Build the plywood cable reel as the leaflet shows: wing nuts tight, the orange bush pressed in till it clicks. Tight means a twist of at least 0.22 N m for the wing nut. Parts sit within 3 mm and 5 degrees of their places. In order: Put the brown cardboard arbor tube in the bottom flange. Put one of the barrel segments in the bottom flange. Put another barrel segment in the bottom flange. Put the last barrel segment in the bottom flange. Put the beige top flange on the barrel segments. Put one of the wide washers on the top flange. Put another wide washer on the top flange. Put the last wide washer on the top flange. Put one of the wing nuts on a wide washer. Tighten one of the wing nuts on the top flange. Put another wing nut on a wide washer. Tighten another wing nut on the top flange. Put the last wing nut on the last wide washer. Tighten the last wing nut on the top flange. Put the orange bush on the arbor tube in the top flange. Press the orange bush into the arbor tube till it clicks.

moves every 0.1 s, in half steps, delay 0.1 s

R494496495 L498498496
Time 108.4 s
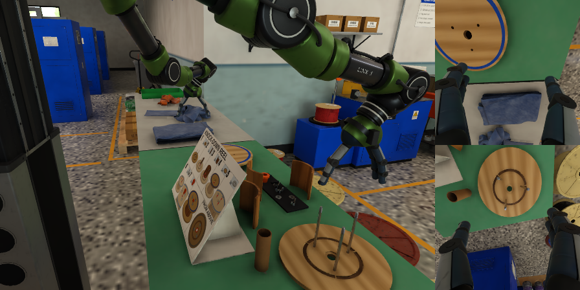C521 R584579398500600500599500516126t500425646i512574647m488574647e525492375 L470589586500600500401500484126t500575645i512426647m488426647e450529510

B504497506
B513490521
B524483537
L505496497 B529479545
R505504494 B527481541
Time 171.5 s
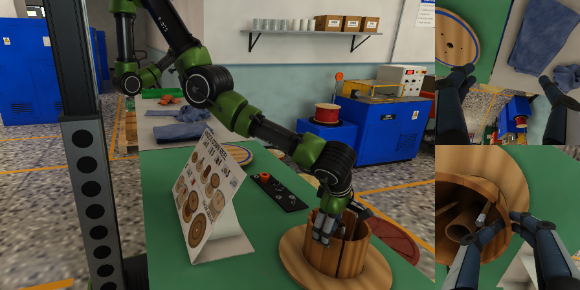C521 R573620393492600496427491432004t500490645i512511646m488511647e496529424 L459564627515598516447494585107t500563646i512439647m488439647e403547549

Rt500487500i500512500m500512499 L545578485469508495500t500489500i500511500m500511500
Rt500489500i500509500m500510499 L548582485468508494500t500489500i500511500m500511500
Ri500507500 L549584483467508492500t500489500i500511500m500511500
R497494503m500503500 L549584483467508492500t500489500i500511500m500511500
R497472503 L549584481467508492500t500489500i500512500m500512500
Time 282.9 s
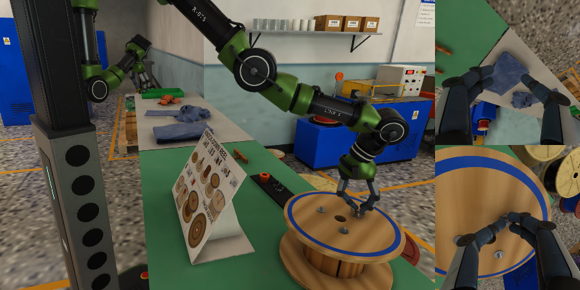C521 R601607411520597489585477452003t500489644i512509645m488510645e525519425 L402560605505597525419489558045t500532646i512469646m488469646e380547511

R485468494500506500500t500494502i500505502m500505502
R485466496500480500500t500494502m500505501
R486472496500468500500t500494502
R492484500t500498500i500502500
R496494501498486501500t500501500
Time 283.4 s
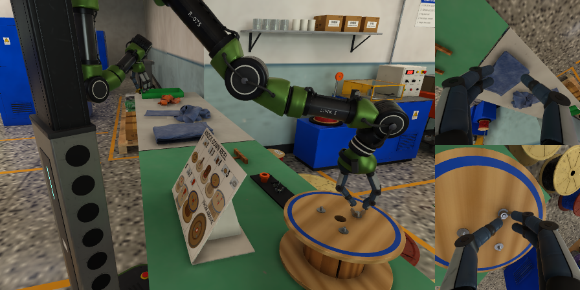C521 R599602410521597489585476453015t500483646i512514647m488515646e520524425 L402560604505597525419489558045t500532646i512469646m488469646e380547511

hold
Rt500501500
hold
hold
R497500503500460500500
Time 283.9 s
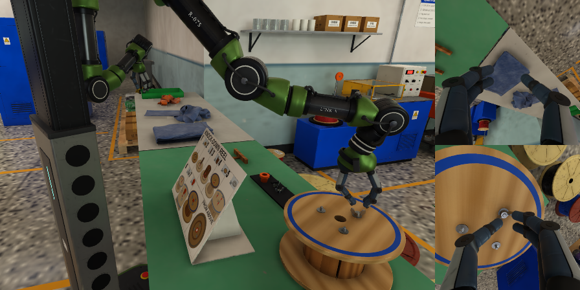C521 R599602410521597490588476459015t500483646i512516647m488516646e520524426 L402560605505597525419489558045t500532646i512469646m488469646e380547511

R499502504501422502500
R499502504501390502500
R496500501499380502500
R492500498499374502500
R490498497500374500500
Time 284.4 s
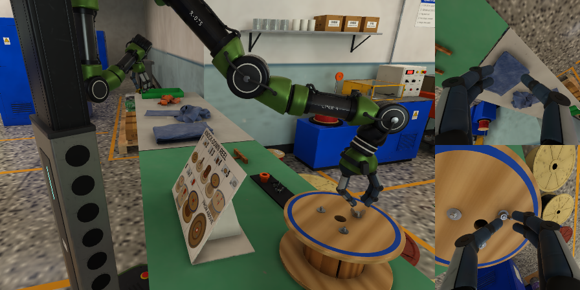C521 R599602411523597502597477506015t500483646i512516647m488516646e521523427 L402560605505597525419489558045t500532646i512469646m488469646e380547511

R491498496500374500500
R491500494498378499500
R493508494498396499500
R493520496498422501500
R497528497498454499500
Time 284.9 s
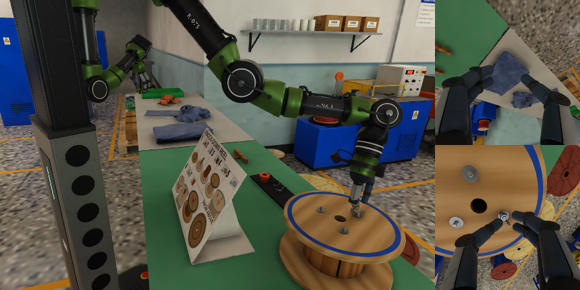C521 R598603410513597519555477580015t500483646i512516647m488516646e517526428 L402560604505597525419489558045t500532646i512469646m488469646e380547511

R498532499498480499500
R498524501498508499500
R498512501500532500500
R497504503500546500500
R495500503500550500500
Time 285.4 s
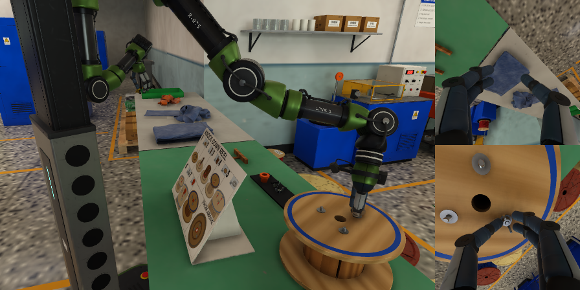C521 R598608410511597519549478584015t500483646i512516647m488516646e519525428 L402560605505597525419489558045t500532646i512469646m488469646e380547511

R497498503500550500500
R497498503500548500500
R498498501500546500500
R498498501500540500500
R496498501500528500500
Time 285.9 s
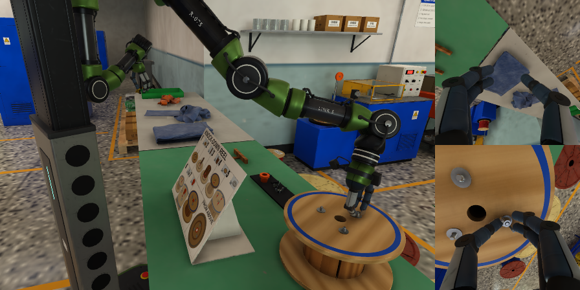C521 R598608411517597515575478563016t500483646i512516647m488516646e521523428 L402560605505597525419489558045t500532646i512469646m488469646e380547511

hold
Rm500498500
Rm500497500
Rt500501499
R498498499t500502499m500496499
hold
Rm500495499
hold
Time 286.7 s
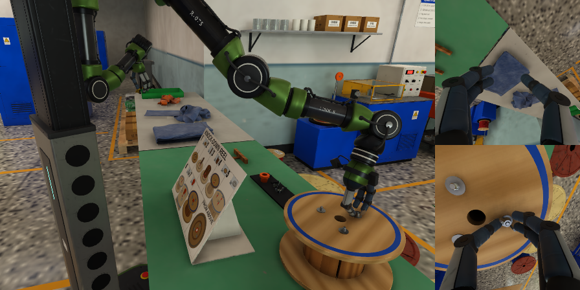C521 R598609411519597512581478553017t500482645i512516647m488517647e521523427 L402560605505597525419489558045t500532646i512469646m488469646e380547511

Rt500501500i500495500m500497499
Rt500500501m500498499
Rt500499500i500495500
Rt500500499i500495500
Rt500501499i500495500
Rt500501500i500495500
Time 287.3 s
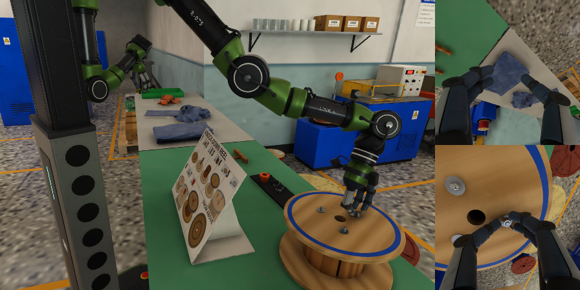C521 R598609411519597512581478553015t500481645i512510647m488518647e522523427 L402560605505597525419489558045t500532646i512469646m488469646e380547511

Ri500499500
Rt500506498i500497498m500494498
Rt500512495i500493496m500489496
Rt500516493i500490495m500486495
R498496499500502500500t500514494
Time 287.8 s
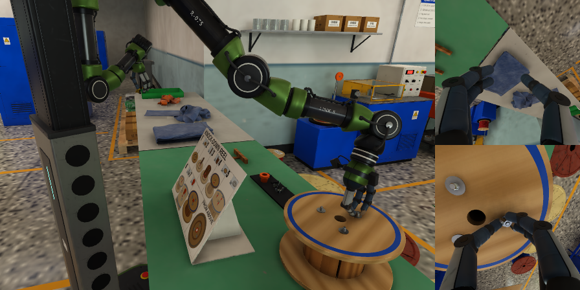C521 R598609411519597512581478554008t500485644i512501643m488517647e521523427 L402560604505597525419489558045t500532646i512469646m488469646e380547511

R498496501500506500500m500485495
R498496501501510498500m500484494
R498496501501514498500
R498496501500512500500
hold
